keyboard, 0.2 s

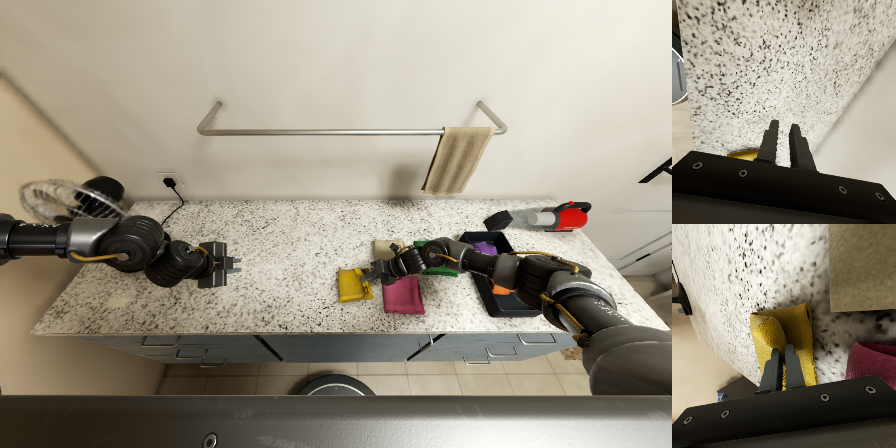R 105 750 369, -69 73 5, 73 68 11, 6. L -294 583 330, 17 87 47, -11 -46 88, 16. Base. Head 0 50. Camera 1039, 0 77 64, 100 0 0

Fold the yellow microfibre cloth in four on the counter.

R> d4 f2 s2 x2
